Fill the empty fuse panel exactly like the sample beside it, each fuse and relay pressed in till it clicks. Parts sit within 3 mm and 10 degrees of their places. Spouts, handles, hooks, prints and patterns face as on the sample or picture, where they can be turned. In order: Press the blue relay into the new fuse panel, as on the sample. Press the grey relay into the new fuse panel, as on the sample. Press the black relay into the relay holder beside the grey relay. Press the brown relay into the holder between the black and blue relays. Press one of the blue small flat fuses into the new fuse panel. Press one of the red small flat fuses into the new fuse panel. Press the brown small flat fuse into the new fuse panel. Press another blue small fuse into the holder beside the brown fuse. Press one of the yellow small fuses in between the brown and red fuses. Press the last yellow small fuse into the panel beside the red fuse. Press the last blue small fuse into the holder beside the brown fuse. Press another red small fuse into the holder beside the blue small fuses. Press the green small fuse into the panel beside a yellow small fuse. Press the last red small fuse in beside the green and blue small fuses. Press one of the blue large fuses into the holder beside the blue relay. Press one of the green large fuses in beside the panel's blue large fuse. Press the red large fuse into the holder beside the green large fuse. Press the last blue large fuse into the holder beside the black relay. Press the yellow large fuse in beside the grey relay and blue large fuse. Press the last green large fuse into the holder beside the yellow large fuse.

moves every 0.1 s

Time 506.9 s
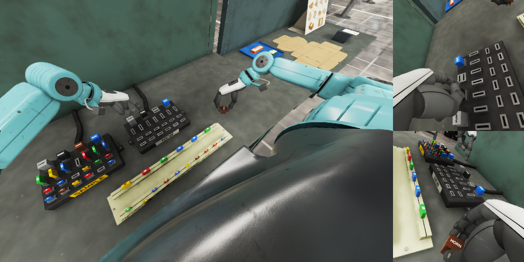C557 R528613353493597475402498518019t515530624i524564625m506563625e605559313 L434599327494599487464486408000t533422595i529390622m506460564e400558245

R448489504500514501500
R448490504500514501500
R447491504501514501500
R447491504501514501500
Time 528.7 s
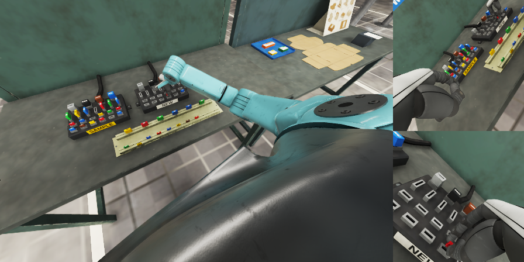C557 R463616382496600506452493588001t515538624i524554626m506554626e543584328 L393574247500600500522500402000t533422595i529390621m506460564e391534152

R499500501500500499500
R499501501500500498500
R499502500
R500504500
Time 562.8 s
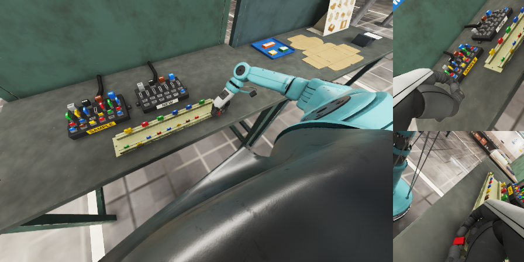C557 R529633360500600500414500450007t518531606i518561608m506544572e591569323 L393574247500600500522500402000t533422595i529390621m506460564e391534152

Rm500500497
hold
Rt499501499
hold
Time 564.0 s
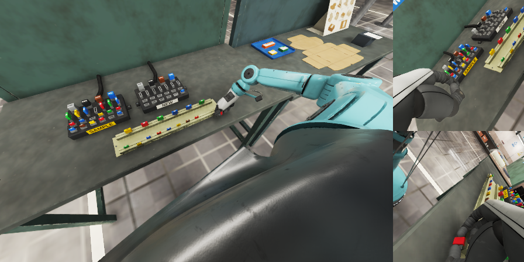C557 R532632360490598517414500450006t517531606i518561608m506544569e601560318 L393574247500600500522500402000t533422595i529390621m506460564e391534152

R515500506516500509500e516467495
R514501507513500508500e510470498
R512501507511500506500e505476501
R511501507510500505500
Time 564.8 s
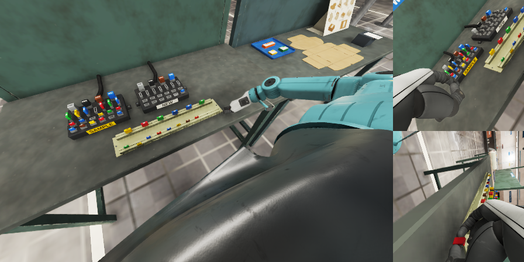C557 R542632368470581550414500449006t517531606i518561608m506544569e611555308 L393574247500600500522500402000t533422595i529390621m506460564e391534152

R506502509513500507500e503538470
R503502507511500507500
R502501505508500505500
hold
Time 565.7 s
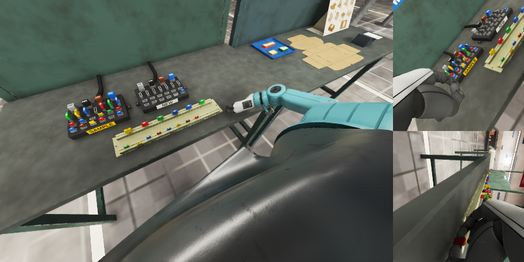C557 R544632372462565565414500449006t517531606i518561608m506544569e611568298 L393574247500600500522500402000t533422595i529390621m506460564e391534152

R500502499i500499499
Rt500499500i499500500
Ri500501500
Rt500498500i500502500
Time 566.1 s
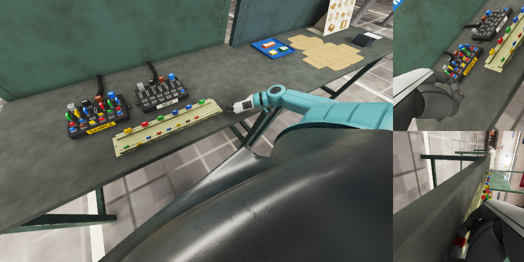C557 R544632372462565565414500449007t517530606i518561608m506544569e611569298 L393574247500600500522500402000t533422595i529390621m506460564e391534152

Rt500497500i500503500
Rt499494501i499507500m500500502
Rt500496500m500500503
Rt500498500m500500504
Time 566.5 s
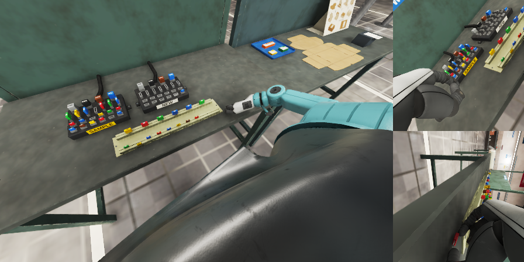C557 R544632372462566565414500449016t517525607i517567608m506544570e611569298 L393574247500600500522500402000t533422595i529390621m506460564e391534152

Rm500500503
Rm500500502
hold
Rm500500501
R500499500499500499500
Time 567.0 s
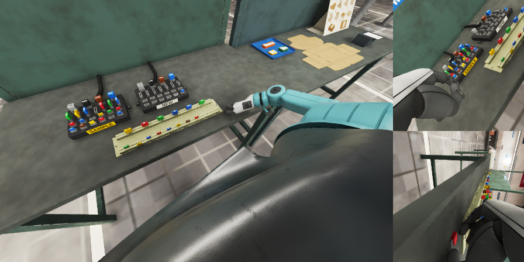C557 R544632372462566565414500449016t517525607i517569608m506543574e611569298 L393574247500600500522500402000t533422595i529390621m506460564e391534152

R500497500497500498500t500501500i500499500
R500494500494500497500
R500490501491500495500
R499490501489504496500
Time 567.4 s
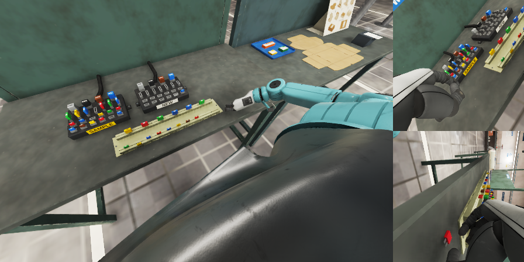C557 R544629372466574558413500450015t517526607i517568608m506543574e611563302 L393574247500600500522500402000t533422595i529390621m506460564e391534152

R499493500489511499500
R500495499490515501500
R500495498491516502500
R499496499491516502500
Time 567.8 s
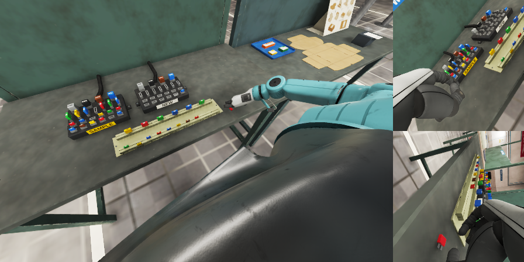C557 R544627371477582552405493471015t517526607i517568608m506543574e613556304 L393574247500600500522500402000t533422595i529390621m506460564e391534152

R499496500491516502500
R500495499491516502500e503491499
R500495499491517501500e503492498
R500496500491517501500e502493499
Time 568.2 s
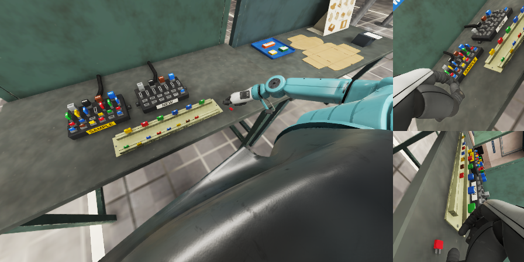C557 R545626371488588545401489496015t517526606i517568608m506543574e614552304 L393574247500600500522500402000t533422595i529390621m506460564e391535152

R500496500491516502500e501493501
R500496499491516502500e501493501
R500496499490517502500e501493501
R499495500490517502500e501498499
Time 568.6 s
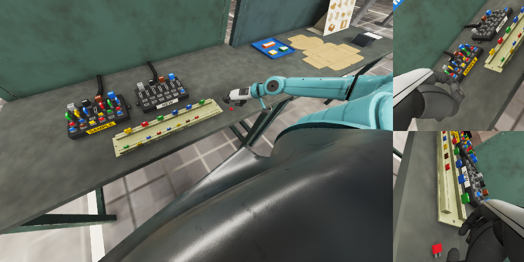C557 R545624370495594534403487522015t517526606i517568608m506543574e614549304 L393574247500600500522500402000t533422595i529390621m506460564e391534152

R500495500491517502500e501505496
R501496500491517502500e501512493
R501496500491517502500e500520490
R500496500491516502500e499522490
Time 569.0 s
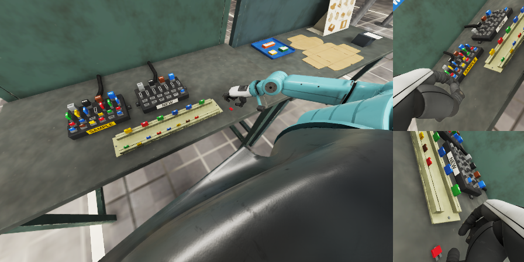C557 R545622370500597522412489547015t517526606i517568608m506543574e615554301 L393574247500600500522500402000t533422595i529390621m506460564e391535152

R500496500490516502500e498516495
R501496500490517502500
R501496500491517502500
R500496500491516502500
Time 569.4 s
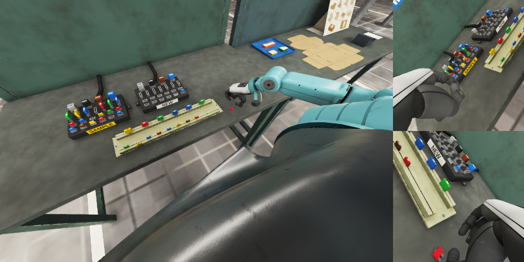C557 R546621369501600508427495568015t517526606i517568608m506543574e614559300 L393574247500600500522500402000t533422595i529390621m506460564e391534152

R500497499491516502500
R500497500493512501500
hold
hold
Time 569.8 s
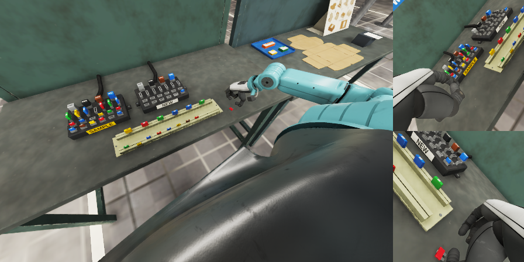C557 R545620369500600500436500577015t517526606i517568608m506543574e613559301 L393574247500600500522500402000t533422595i529390621m506460564e391534152

R501500500500500500500
hold
R500502500
R500507500
R500511500
R499513499500501500500
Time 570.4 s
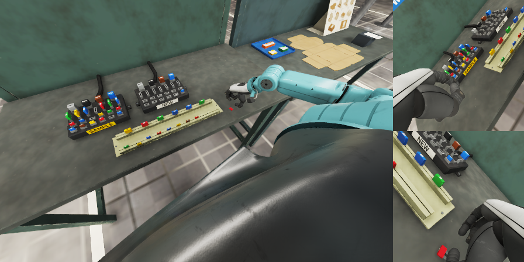C557 R546622369500600500437500577015t517526606i517568608m506543574e613560302 L393574247500600500522500402000t533422595i529390621m506460564e391534152

R499513499
R500513500
R500514500e498501503
R499514500500501500500e498500504
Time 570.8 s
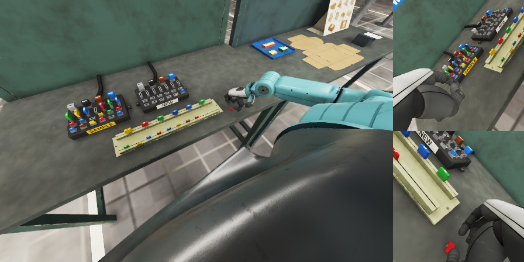C557 R546628368500600500437500578015t517526606i517568608m506543574e612561302 L393574247500600500522500402000t533422595i529390621m506460564e391534152

R499513500
R500510500
R500507500
R500504500
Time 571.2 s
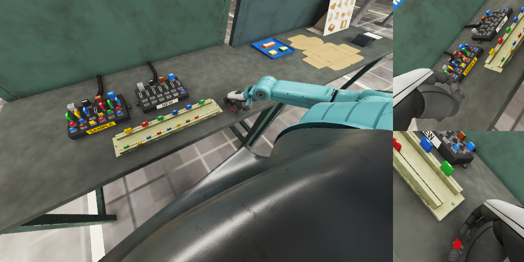C557 R545633368500600500438500578015t517526606i517568608m506543574e611562303 L393574247500600500522500402000t533422595i529390621m506460564e391534152

hold
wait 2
R500501500
R500502500
hold
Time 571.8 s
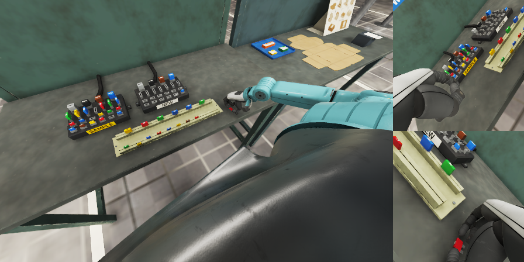C557 R545633369500600500438500578015t517526606i517568608m506543574e611562304 L393574247500600500522500402000t533422595i529390621m506460564e391534152

R500501500
R500501500
R500502500
R500502500
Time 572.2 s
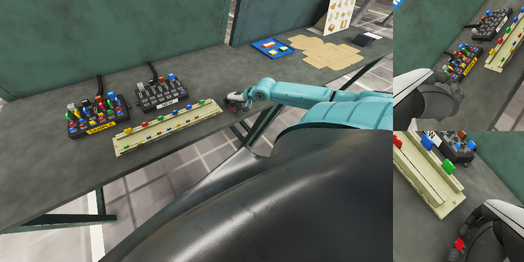C557 R545634369500600500438500578015t517526606i517568608m506543574e611562304 L393574247500600500522500402000t533422595i529390621m506460564e391534152

hold
hold
Rt500503500i500496500
Rt500504500i500495500
Rt500504500i500495500
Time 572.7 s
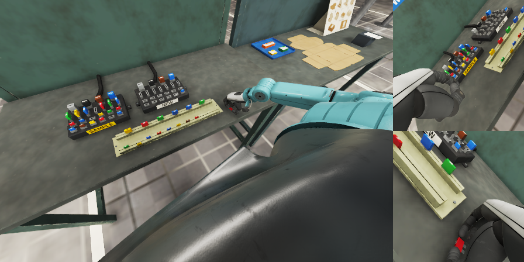C557 R545634369500600500438500578010t517529607i518564608m506543574e611562304 L393574247500600500522500402000t533422595i529390621m506460564e391534152

Rt500503500i500495500
Rt500502500i500495500
Rt500502500i500498500
R501502500t500499499i500499499
Rt500502498i500497498m500500497
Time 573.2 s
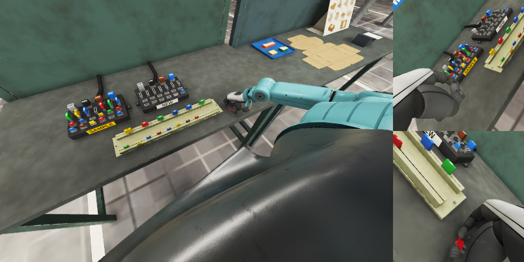C557 R545634369500600500438500578007t517530607i518561608m506543574e611562304 L393574247500600500522500402000t533422595i529390621m506460564e391534152

R500501500i501497498
Rt501504499i501496499m500500497
R500501500m500500497
Rm500500497
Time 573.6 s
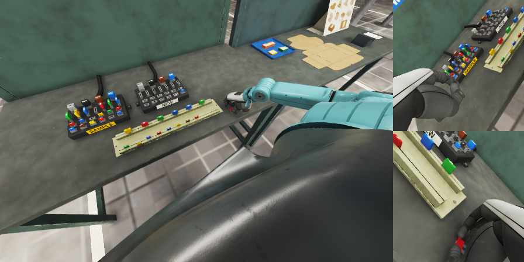C557 R545634369500600500438500578006t518531606i518561607m506544570e611562304 L393574247500600500522500402000t533422595i529390621m506460564e391534152

Rm500500497
Rm500500497
hold
Rm500500497
